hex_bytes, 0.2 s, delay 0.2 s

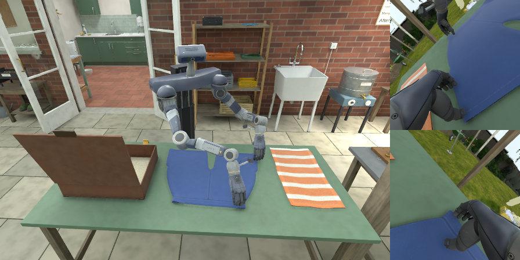R 219 908 786, 0 100 0, 22 0 -97, 60, tips 15 9 124, 21 84 126, 4 84 125, -12 85 122, -28 87 109. L 395 909 1150, 0 100 0, 20 0 98, 60, tips 15 -10 125, 21 -85 126, 4 -85 125, -12 -85 121, -28 -87 109. Base. Camera 1744, -1 52 85, 100 2 0

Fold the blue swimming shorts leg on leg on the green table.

80280384780080080061A8008008008008008008008008008008008008008008007F97FE84C8008008005FF800800800800800800800800800800800800800800800800800800
